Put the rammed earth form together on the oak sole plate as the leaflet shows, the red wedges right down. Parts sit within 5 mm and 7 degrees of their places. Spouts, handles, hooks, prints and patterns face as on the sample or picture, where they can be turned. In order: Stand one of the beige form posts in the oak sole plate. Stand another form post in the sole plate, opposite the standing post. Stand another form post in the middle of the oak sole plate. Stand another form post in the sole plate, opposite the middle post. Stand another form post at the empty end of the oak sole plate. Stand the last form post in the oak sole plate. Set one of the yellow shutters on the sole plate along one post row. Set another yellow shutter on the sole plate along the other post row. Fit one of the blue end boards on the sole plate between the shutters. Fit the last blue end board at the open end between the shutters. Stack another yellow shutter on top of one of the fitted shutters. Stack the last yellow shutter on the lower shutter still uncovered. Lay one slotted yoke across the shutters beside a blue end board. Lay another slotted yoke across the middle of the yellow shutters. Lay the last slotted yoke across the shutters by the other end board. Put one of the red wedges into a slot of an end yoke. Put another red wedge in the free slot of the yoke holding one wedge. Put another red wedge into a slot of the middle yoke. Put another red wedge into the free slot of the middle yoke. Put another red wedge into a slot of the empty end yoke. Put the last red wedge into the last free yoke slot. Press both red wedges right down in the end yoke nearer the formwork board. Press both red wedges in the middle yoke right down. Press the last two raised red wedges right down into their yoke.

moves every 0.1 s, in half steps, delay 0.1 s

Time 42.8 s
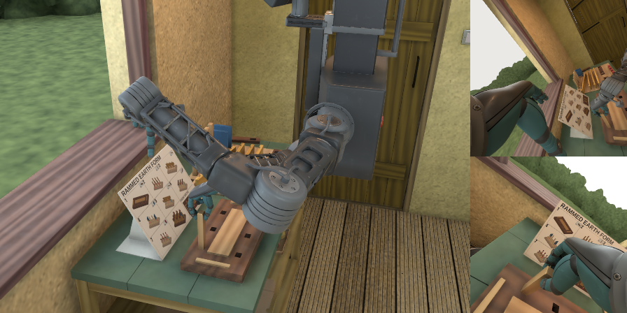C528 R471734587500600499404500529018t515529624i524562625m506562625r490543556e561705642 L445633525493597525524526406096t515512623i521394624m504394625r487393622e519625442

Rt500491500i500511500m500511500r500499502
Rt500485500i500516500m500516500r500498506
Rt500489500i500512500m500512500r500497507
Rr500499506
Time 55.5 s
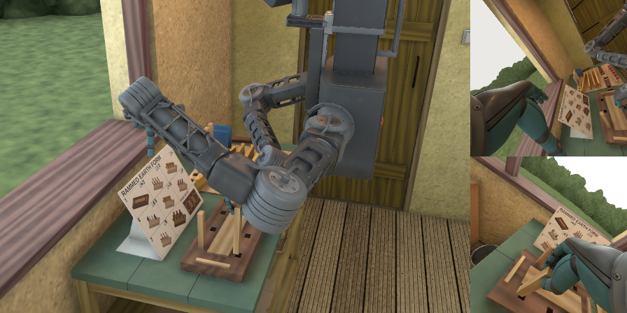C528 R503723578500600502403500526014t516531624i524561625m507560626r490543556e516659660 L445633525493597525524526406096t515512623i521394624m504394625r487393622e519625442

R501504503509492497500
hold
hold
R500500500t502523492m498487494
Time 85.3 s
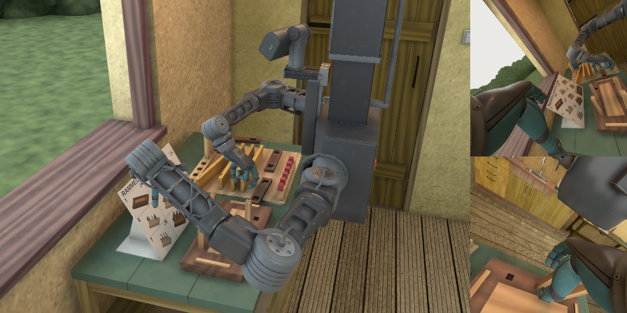C528 R505720626500600503586502448049t515515624i524579625m506578625r490540566e540665701 L445669525493597525524526406096t515512623i521394624m504394625r487393622e519661442

R469486599502564501500
R470488598502566501500
R472488599500566500500
R470490598500566500500e573494531
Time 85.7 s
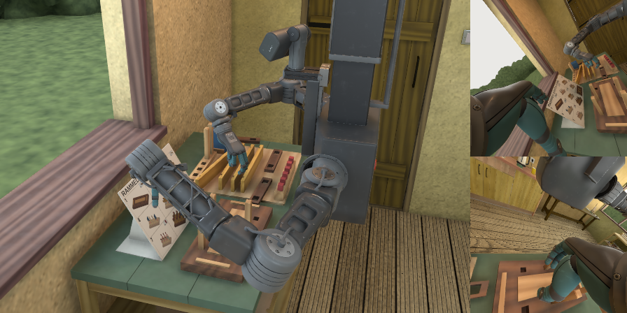C528 R499717647502600504552502414049t515515624i524579625m506578625r490540566e557665711 L445669525493596525524526407096t515512623i521394624m504394625r487393622e519661442

R469490599502566501500e570492521
R469492599502566501500e565496518
R472494599502566501500e556498513
R472492599502566501500e553496510
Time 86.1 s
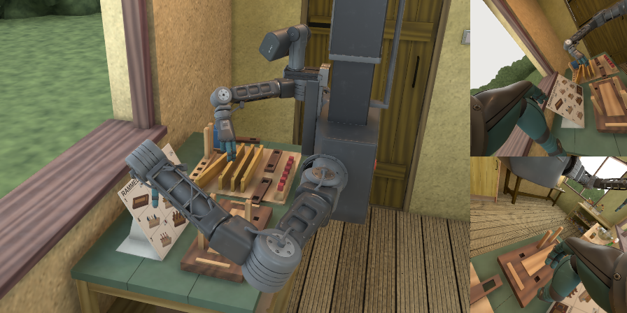C528 R492715668503600503505503400049t515515624i524579625m506578625r490540566e571664715 L445669525493597525524526406096t515512623i521394624m504394625r487393622e519661442

R472494599502566501500
R472494599502566501500
R472496599501566503500
R470498598501566503500
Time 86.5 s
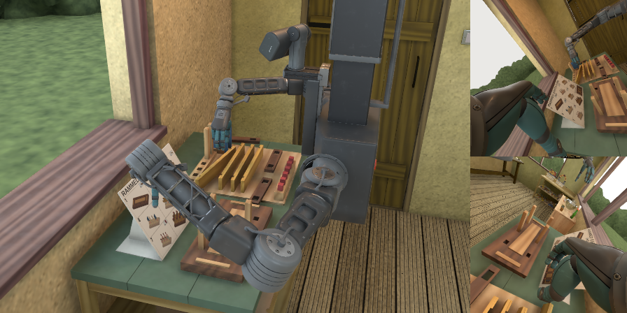C528 R486714688504600502457503410049t515515624i524579625m506578625r490540566e580664716 L445669525493597525524526406096t515512623i521394624m504394625r487393622e519661442

R470500598502566501500
R470498598502566501500
R472500599501564503500
R472502599501564503500
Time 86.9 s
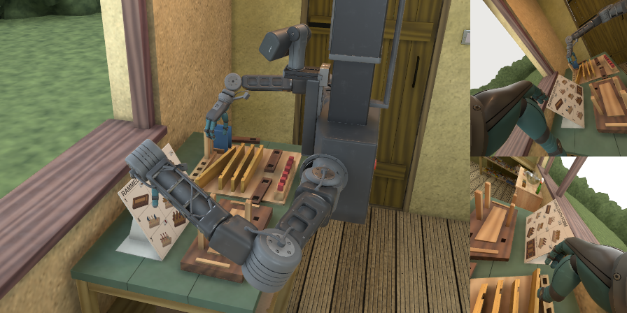C528 R479714709504600501420503440049t515515624i524579625m506578625r490540566e584664716 L445669525493597525524526406096t515512623i521394624m504394625r487393622e519661442

R470504598501566503500e500494500 Le500502500
R471506596501566503500e494490498
R471506596503566502500e488494500
R470512598502564501500
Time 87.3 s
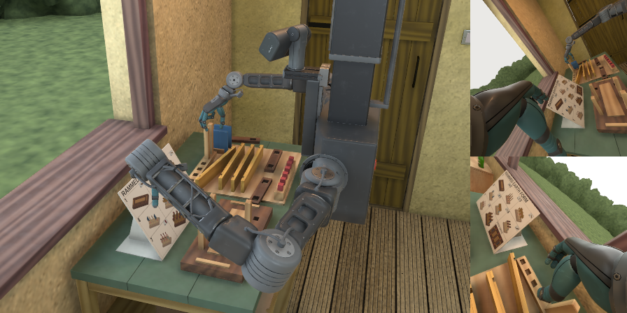C528 R473715730503600499401502485049t515515624i524579625m506578625r490540566e582663716 L445669525493597525524526406096t515512623i521394624m504394625r487393622e519661442

R469518599502560501500
R471526596502550501500
R473532585502534501500
R479536565502520501500
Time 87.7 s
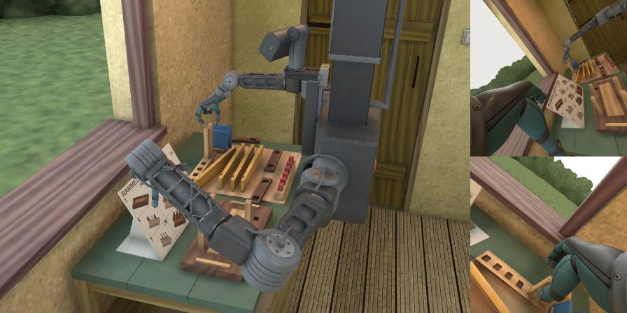C528 R466720750501600499402502521049t515515624i524579625m506578625r490540566e574664715 L445669525493597525524526406096t515512623i521394624m504394625r487393622e519661442

R487532539
R494524517503502499500
R498512506
hold
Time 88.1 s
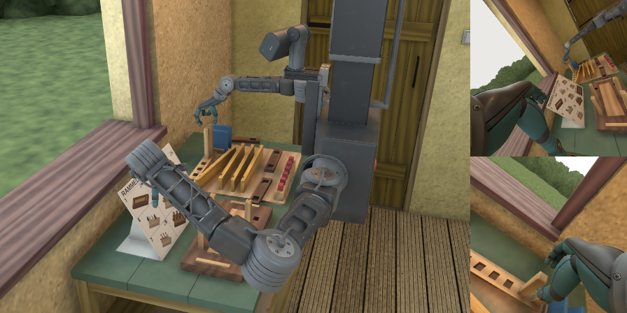C528 R464725756501600499403502525049t515515624i524579625m506578625r490540566e569666714 L445669525493597525524526406096t515512623i521394624m504394625r487393622e519661442

hold
hold
hold
R497520501499500502500t500505500i500495500m500496500
R496538500
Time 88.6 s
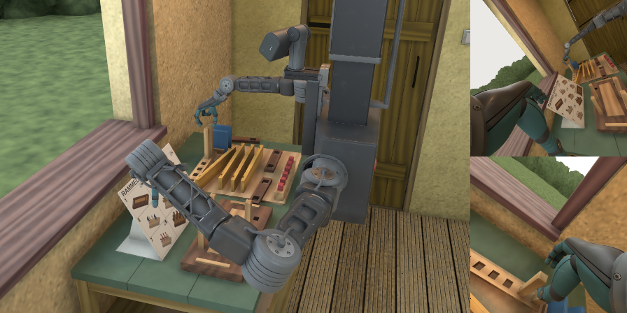C528 R464728756501600499403501525044t515517625i524576625m506576625r490540566e569667714 L445669525493597525524526406096t515512623i521394624m504394625r487393622e519661442

R497544498t500505500m500496500
R498534499t500505500i500496501m500496501
R502520501t500504500i500496501m500496501
Rt500504500i500495500m500495500
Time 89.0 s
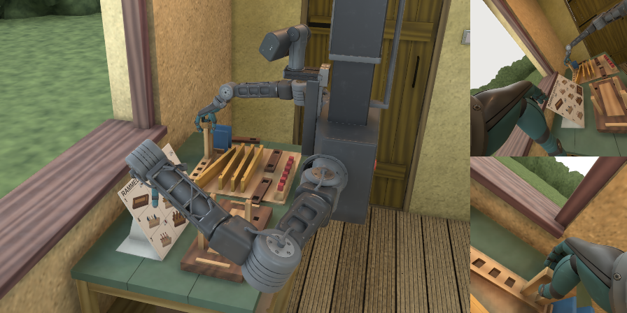C528 R464734756501600499403501525035t515522625i524572626m506572626r490540566e568669714 L445669525493597525524526406096t515512623i521394624m504394625r487393622e519661442

Rt500505500i500493500m500494500
Ri500493500m500494500
Rt500505500i500494500m500495500
Rt500505500i500493500m500494500
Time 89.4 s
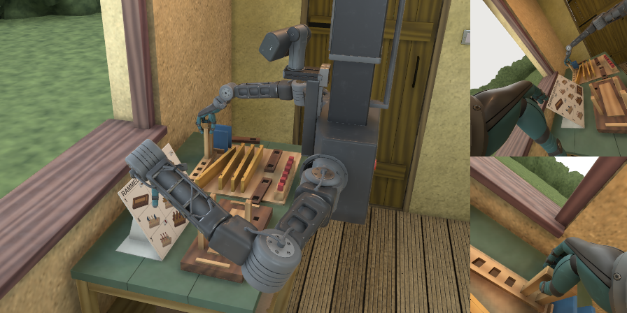C528 R464734756501600499403501525022t515527625i524563626m506565626r490540566e568669714 L445669525493597525524526406096t515512623i521394624m504394625r487393622e519661442

Rt500505500i500493500m500494500
Rt500502500m500494500
Rt500506499i499496499m500498499
Rt501515495i498493497m499495497r500501498
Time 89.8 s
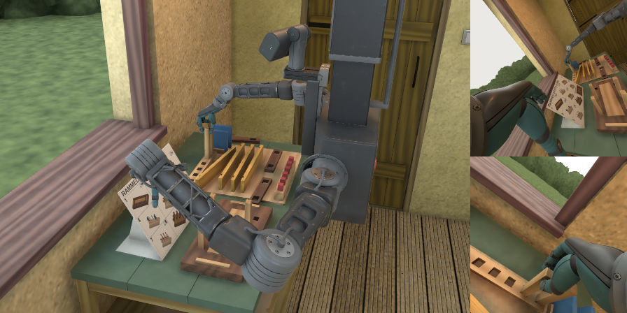C528 R464734756501600499403501525017t515528625i524559626m507560626r490540566e568669714 L445669525493597525524526406096t515512623i521394624m504394625r487393622e519661442

Rt502524492i498490496m499492496r500500497
R500488500t503525491i498488495m499490495r500500497
R500466500i498486495m500489495r500500497e506484502
R498446499r500500497e509476501
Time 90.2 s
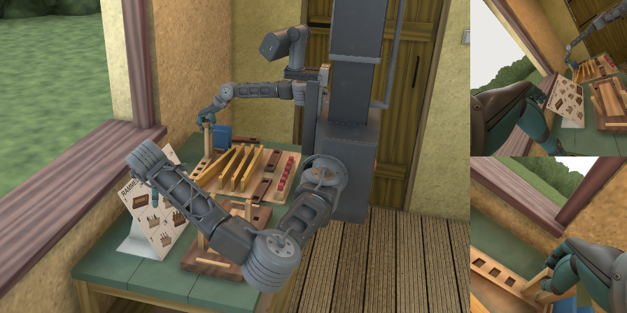C528 R464731756501600499403501525014t515530624i524559626m506560625r490540563e568668714 L445669525493597525524526406096t515512623i521394624m504394625r487393622e519662442

R498436499r500500497e508476503
R503436481
R509438449i497487495r500501497
R516448420
